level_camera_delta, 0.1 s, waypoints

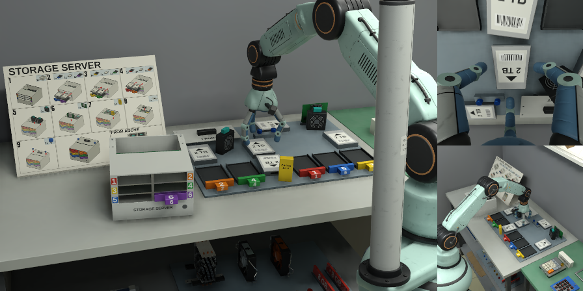R 135 710 1583, -1 100 -1, -97 0 24, 89, tips 0 -53 147, 46 26 146, -45 26 147. Base. Camera 763, 1 43 90, 100 -2 0

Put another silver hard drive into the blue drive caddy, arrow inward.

R498504500501499500501t500499500i500500500m500500500 B500500501
